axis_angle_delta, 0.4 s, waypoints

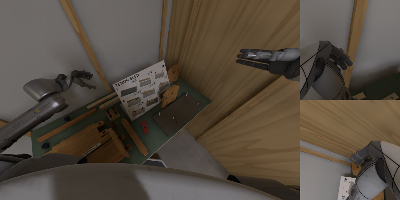R 478 -275 1337, 48 86 -13, 77 -49 -41, 104, tips 9 -10 133, 25 112 135, 7 113 135, -11 113 131. L 540 404 1093, 46 -55 -70, -83 -55 -12, 76, tips 11 -4 134, 25 -96 135, 6 -97 135, -11 -97 131. Base. Head 6 53. Camera 126 8 1510, 59 6 -80, 10 -99 0

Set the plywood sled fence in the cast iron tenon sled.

right position: 0.0 0.0 0.0; rotation: 0.41 -0.79 0.45 0.1
left position: 0.6 -0.9 -9.0; rotation: 0.65 0.66 0.37 16.5; gripper: 6.2; thumb: 0.1 -0.7 0.0; index: 0.0 0.8 0.0; middle: 0.0 0.8 0.0; ring: 0.0 0.8 0.0
base: 0.0 0.0 0.0
